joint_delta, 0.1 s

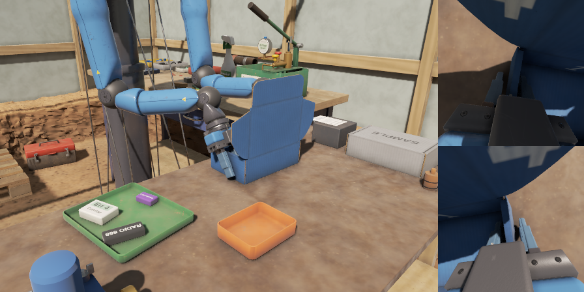R joints -24 2 95 -17 -70 35, 533 -84 26, 53 -7 -85, -15 -99 -1, 32. L joints -8 3 94 1 -66 -1, 565 144 24, 52 -8 -85, -15 -99 0, 32. Torso joints 728. Base. Camera 1081 -767 440, -62 70 -36, 75 66 0

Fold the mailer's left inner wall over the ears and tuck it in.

R498495503494509502500 L503493490503532497500 T498 B500500500
